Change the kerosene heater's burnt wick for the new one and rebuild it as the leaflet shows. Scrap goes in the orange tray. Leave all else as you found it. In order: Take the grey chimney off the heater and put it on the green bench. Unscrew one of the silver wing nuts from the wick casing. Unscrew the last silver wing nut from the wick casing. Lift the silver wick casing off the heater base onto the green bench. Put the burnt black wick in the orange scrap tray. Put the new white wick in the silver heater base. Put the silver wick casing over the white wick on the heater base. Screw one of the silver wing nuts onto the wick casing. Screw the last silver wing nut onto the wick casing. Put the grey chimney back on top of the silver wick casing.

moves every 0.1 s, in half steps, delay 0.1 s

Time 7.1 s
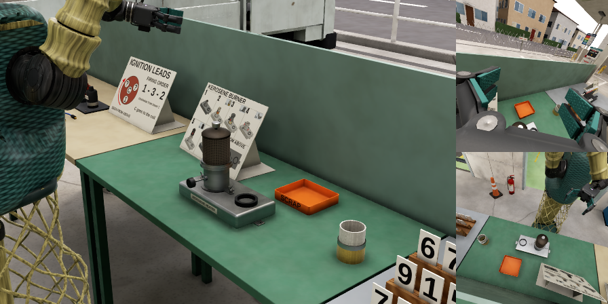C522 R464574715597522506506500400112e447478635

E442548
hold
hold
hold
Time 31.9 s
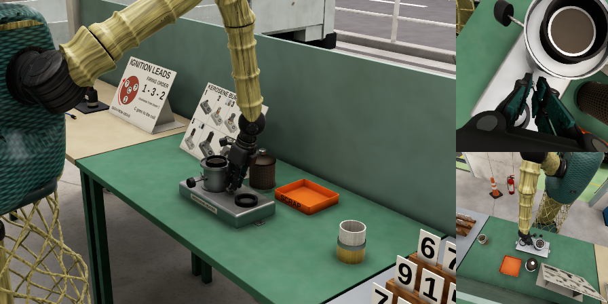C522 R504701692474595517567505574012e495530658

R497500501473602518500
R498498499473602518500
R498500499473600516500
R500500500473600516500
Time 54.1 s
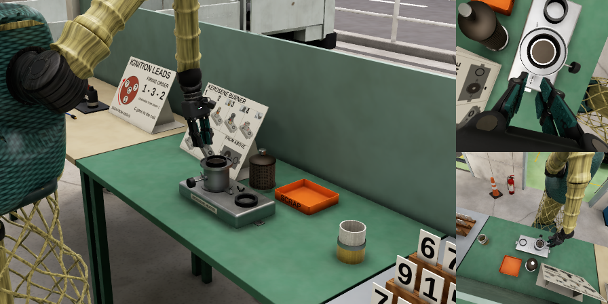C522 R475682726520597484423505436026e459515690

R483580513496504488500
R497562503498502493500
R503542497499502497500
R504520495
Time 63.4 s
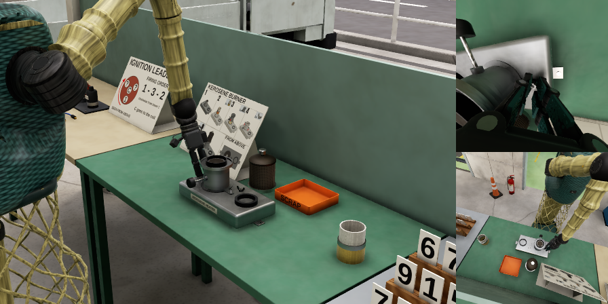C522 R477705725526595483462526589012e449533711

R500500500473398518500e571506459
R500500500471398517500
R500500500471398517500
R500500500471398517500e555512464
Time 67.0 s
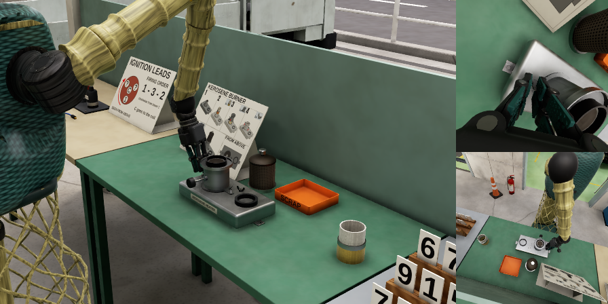C522 R476701726526595483568470433012e480537688

R499498502527598484500
R500500500527600484500e480490514
R500500500527602482500
R500500500527602482500e469488523
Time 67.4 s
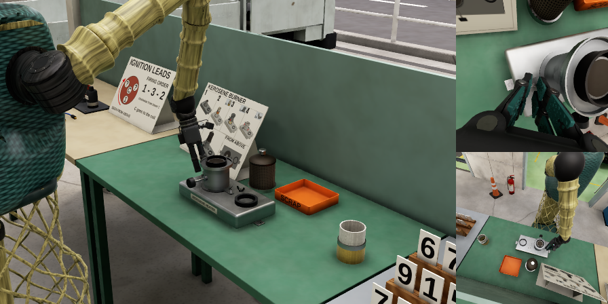C522 R476701726525595483491485402012e474534693

R500498500527600482500e469488521
R497498501527602482500
R500500500527602482500e459488528
R500500500527602482500
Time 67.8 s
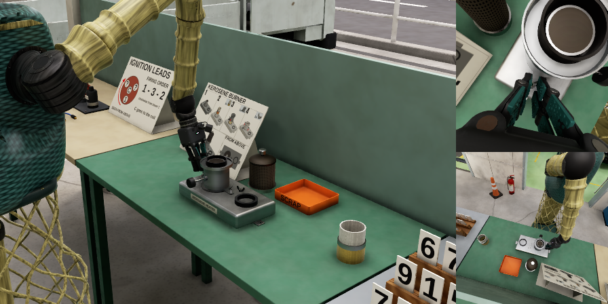C522 R476701726526595483425509435012e466532698

R500498500527602482500e451488532
R497498501527602482500e446490534
R498500499527602482500e441492537
R500500500527600482500
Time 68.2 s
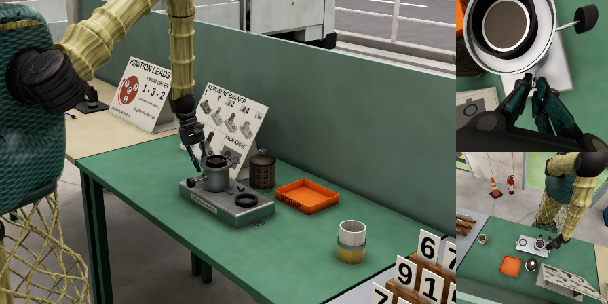C522 R476701726526595483404527508012e455530705

R499498502529600483500e434496538
R497498501529602483500
R498500499527602482500
R500500500527600482500e438506532
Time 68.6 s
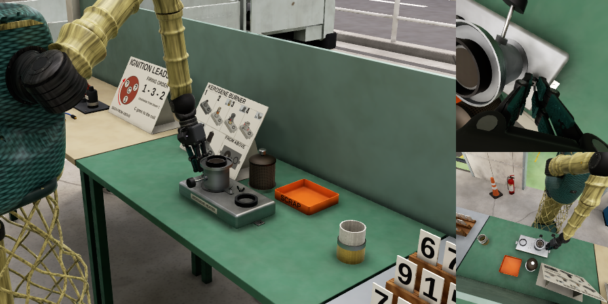C522 R476701726526595483434530569012e444529712

R499500502527600482500
R500500500527602482500
R500500500527602482500
R497500501529600483500
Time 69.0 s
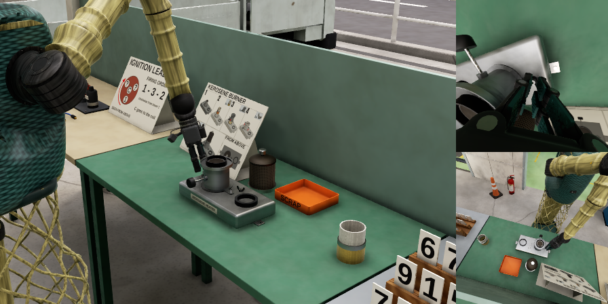C522 R476701726526595483505516599012e431530718

R500500500527598484500e468508514
R500500500527594484500e482504509
R500500500525592483500e492502504
R500500500525592483500e500500500
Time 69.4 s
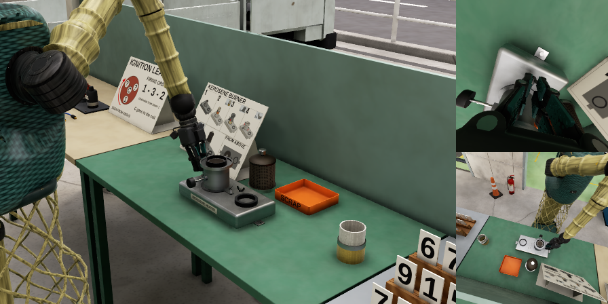C522 R476701726526595483571493570012e423532721

R501504498522580486500
R503518497513546492500
R506526496
R505518498
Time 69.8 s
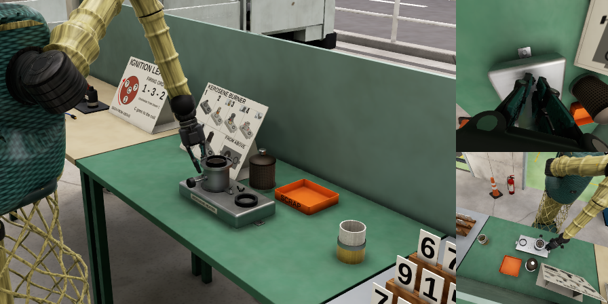C522 R476703726526595483595478521012e423536723

R503506499500500500500
hold
hold
R499498502489456507500
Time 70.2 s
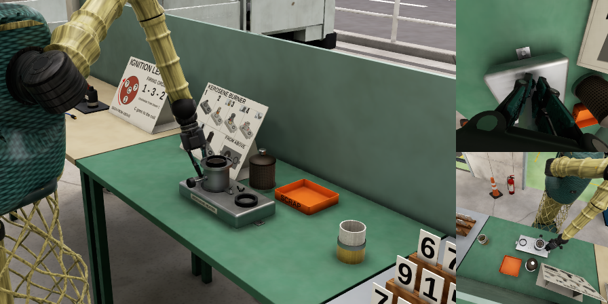C522 R477705725526595483595478520012e423536724

R499500502476414515500
R500500500471398517500
R501500498473398518500e548490478
R500498500473398518500
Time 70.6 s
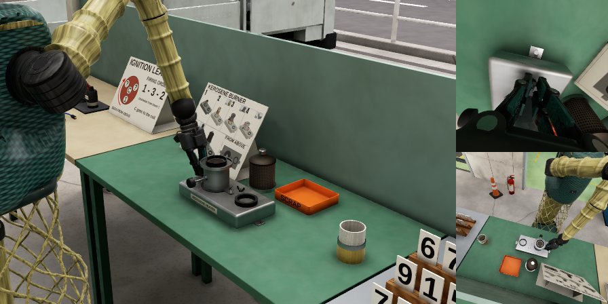C522 R476705725526595483568494573012e430534721

R502500501471398517500
R500500500471398517500e559492472
R499500502473398518500
R500500500473398518500
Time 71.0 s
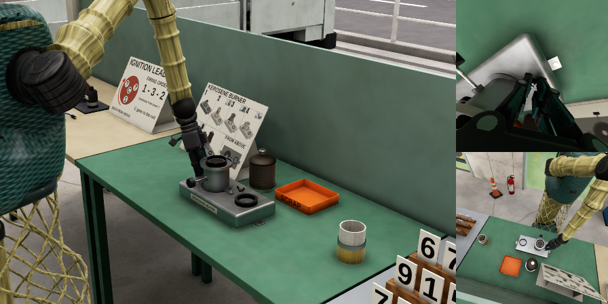C522 R477705725526595483507516598012e439533716

R500500500471398517500e573500460
R500500500471400517500
R500500500472400520500
R500500500472398520500e568508458
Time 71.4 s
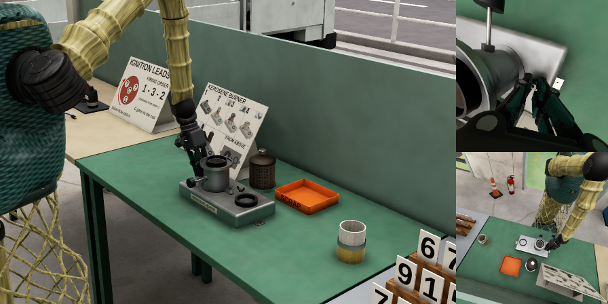C522 R477705725526595483436531570012e453533708

R500500500473398518500
R500500500473398518500e552510465
R498500499471398517500
R501500498471398517500e545512469
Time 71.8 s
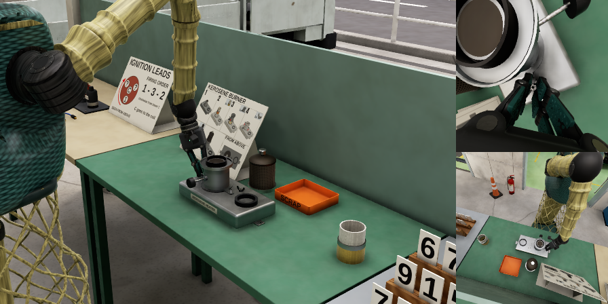C522 R477705725526595483404524489012e468535699

R500500500473398518500
R500500500473398518500e534510474
R500498500473400518500
R500498500473402516500e526510481
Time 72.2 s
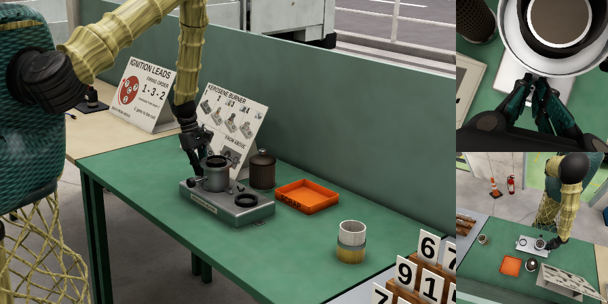C522 R477705725526595483430506429012e474537694

R499500502473402516500
R499500502473402516500e520510486
R497500501473404518500
R498500499473402518500e518510485
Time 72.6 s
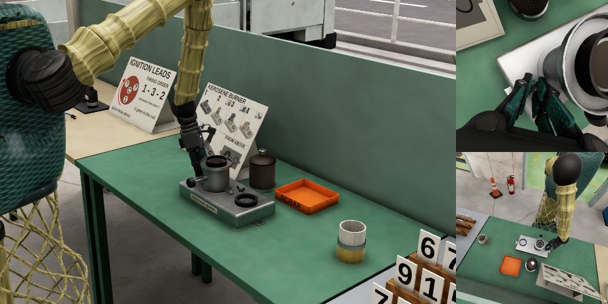C522 R477705725526595483505481402013e480540690

R500500500473402518500
R500500500473402516500e515508488
R500500500473402516500
R500500500473402518500e515506488
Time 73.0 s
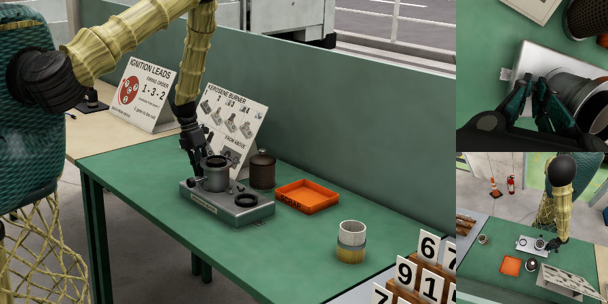C522 R477705725526595483571469437012e483541688

R500500500473402518500
R501500498473402518500e512506489
R501498498473402516500
R498492499478420514500e508500490
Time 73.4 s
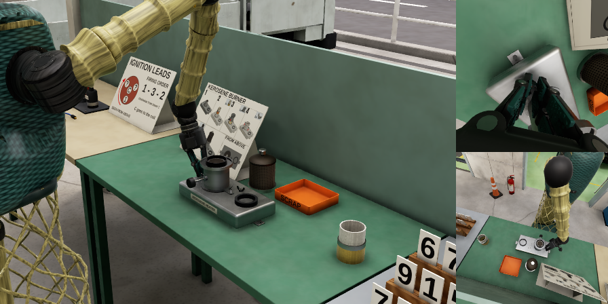C522 R477705725526595483596473497012e484542686

R492478504489464507500e502488488
R492472506500500500500e497482490
R494482504
hold
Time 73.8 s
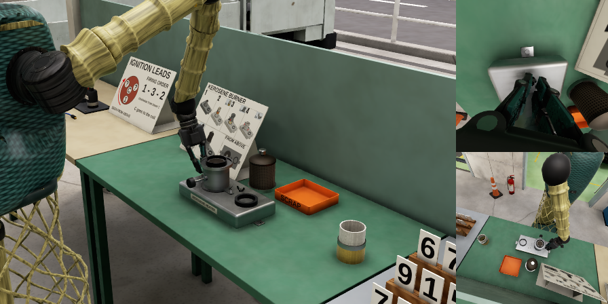C522 R476701726526595483593480530012e485540684

hold
hold
R500500500511540493500
R498498499522580486500e489494509
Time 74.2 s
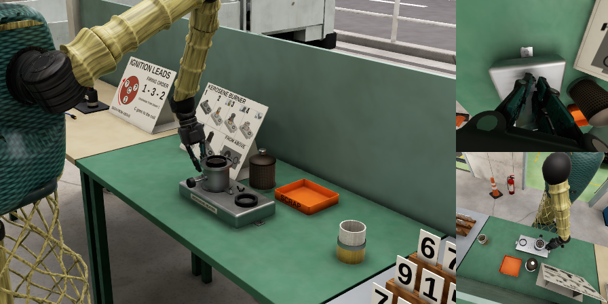C522 R476701726526595483593480530012e485540684

R497498501527596484500
R498500499527598484500e488492511
R500500500527598484500e488494511
R500500500527596482500e485492512
